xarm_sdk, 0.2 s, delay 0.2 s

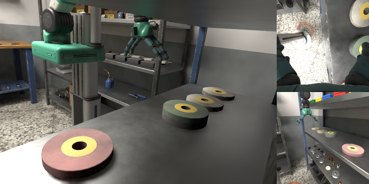R -66 480 160, -18 8 -98, 10 99 6, 126, tips 18 -101 127, 18 101 129, -18 101 129, -18 -101 129. Camera 546 947 272, -74 -59 -32, -64 76 8
arm.set_servo_cartesian([-66.1, 479.5, 160.0, 176.4, -10.5, 174.8])
arm.set_gripper_position(850)
arm.move_thumb(18.4, -101.2, 127.3)
arm.move_index(18.4, 101.5, 129.1)
arm.move_middle(-18.4, 101.5, 129.1)
arm.move_ring(-18.4, -101.5, 129.1)

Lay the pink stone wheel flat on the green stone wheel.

arm.set_servo_cartesian([6.0, 492.0, 144.9, 172.7, -23.4, 164.5])
arm.move_thumb(18.4, -101.9, 127.0)
arm.move_index(18.4, 102.1, 128.8)
arm.move_middle(-18.4, 102.1, 128.8)
arm.move_ring(-18.4, -102.1, 128.8)
